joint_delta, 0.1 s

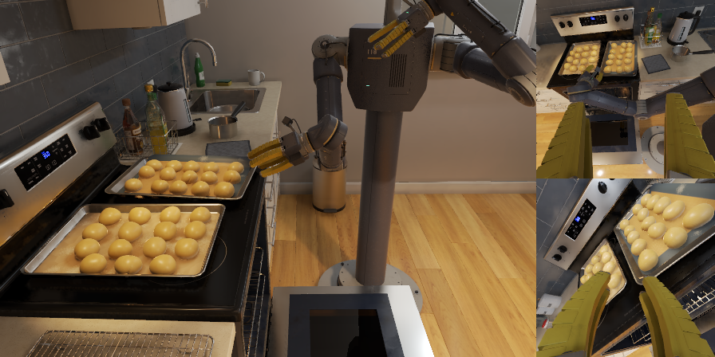R joints 39 -10 -6 90 -27 -127 -31, 672 -319 1053, 22 -88 -42, -66 18 -73, 50. L joints 86 24 -38 137 -121 104 8, 376 -23 1344, 22 -77 -60, -96 -28 0, 110. Camera 1669 89 1550, -84 -31 -45, -33 94 -5

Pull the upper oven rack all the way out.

R484498459472528490408499
